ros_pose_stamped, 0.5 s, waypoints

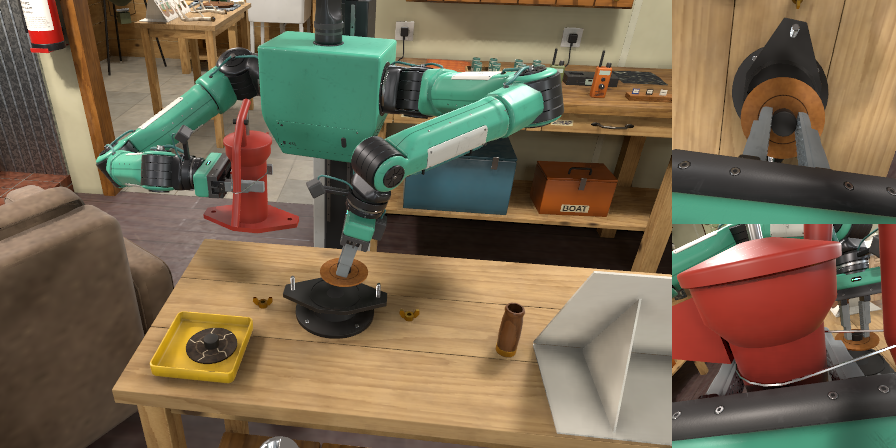R 561 26 206, -19 98 0, 98 19 -1, 68. L 663 226 109, 5 -25 -97, -98 -19 0, 24. Base. Camera 1452 444 677, -83 -25 -51, -29 96 1
right_pose: {position: {x: 0.5614, y: 0.0262, z: 0.2060}, orientation: {x: -0.452, y: -0.545, z: -0.447, w: 0.546}}
right_gripper: {position: 0.0678}
left_pose: {position: {x: 0.6630, y: 0.2255, z: 0.1092}, orientation: {x: 0.764, y: -0.633, z: 0.099, w: 0.080}}
left_gripper: {position: 0.0244}
base: {forward: 0.0000, left: 0.0000, turn_left: 0.000}

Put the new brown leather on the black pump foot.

right_pose: {position: {x: 0.5602, y: 0.0263, z: 0.2113}, orientation: {x: -0.453, y: -0.548, z: -0.446, w: 0.544}}
right_gripper: {position: 0.0575}
left_pose: {position: {x: 0.6669, y: 0.2109, z: 0.0822}, orientation: {x: 0.760, y: -0.637, z: 0.099, w: 0.081}}
left_gripper: {position: 0.0000}
